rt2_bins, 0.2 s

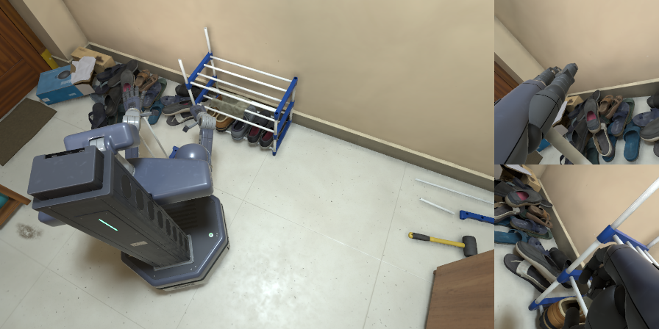R 541 -203 354, 33 10 -94, 90 27 34, 19, tips 17 23 107, 17 71 108, 6 43 74, -10 40 66, -21 39 59. L 556 41 494, 47 4 -88, -88 -9 -47, 29, tips 56 -104 74, 27 -143 97, 4 -153 102, -18 -145 97, -40 -123 85. Base. Camera -469 -349 1586, 48 -5 -88, -19 -98 -5

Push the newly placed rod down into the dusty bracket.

0 128 128 128 128 128 128 203 128 128 128 128 128 128 128 128 128 128 128 128 128 128 128 128 128 127 128 128 128 179 128 128 128 128 128 128 128 128 128 128 128 128 128 128 128 128 128 128
